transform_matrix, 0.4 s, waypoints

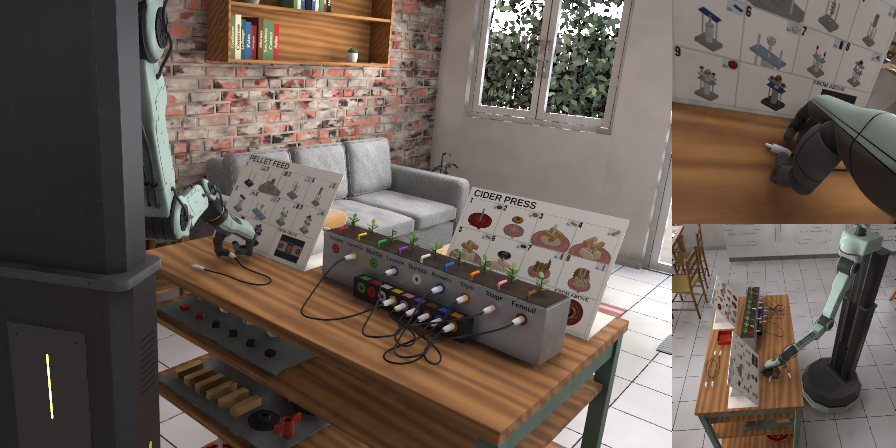R 719 48 860, 23 19 -95, 62 -78 0, 12, tips 22 35 129, 24 78 131, 8 52 90, -13 48 80. Base. Camera -909 -567 1468, 94 18 -28, 20 -98 5
matrix: 0.748 0.620 0.235 0.719 0.592 -0.784 0.187 0.048 0.300 -0.001 -0.954 0.860; gripper: 0.012; thumb: 0.022 0.035 0.129; index: 0.024 0.078 0.131; middle: 0.008 0.052 0.090; ring: -0.013 0.048 0.080
base: 0.000 0.000 0.000

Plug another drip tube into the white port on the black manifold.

matrix: 0.751 0.616 0.237 0.720 0.589 -0.787 0.182 0.049 0.299 0.003 -0.954 0.845; thumb: 0.022 0.035 0.128; ring: -0.013 0.049 0.079
